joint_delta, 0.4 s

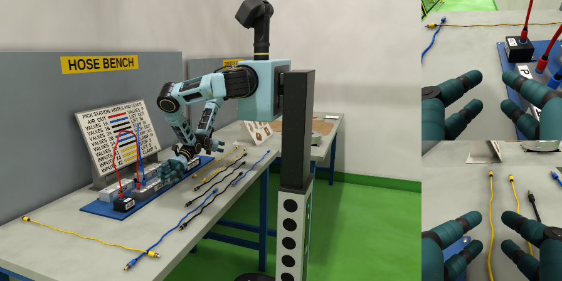R joints 78 7 -137 84 76 -109 -91, 373 -257 83, 0 -92 -39, -100 0 0, 20, tips 19 -18 131, 19 18 131, -19 18 131, -19 -18 131. L joints 82 4 -143 88 78 -104 -90, 375 260 84, 8 92 -39, 100 -9 0, 20, tips 19 18 131, 19 -18 131, -19 -18 131, -19 18 131. Torso joints 839. Base. Camera -356 1319 574, 43 -87 -25, -90 -43 -2

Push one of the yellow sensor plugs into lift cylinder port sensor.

R500500500500500500500501t500500500i500500500m500500500r500499500 L500500500500500500500501t500500500i500500500m500499500r500500500 B501386500
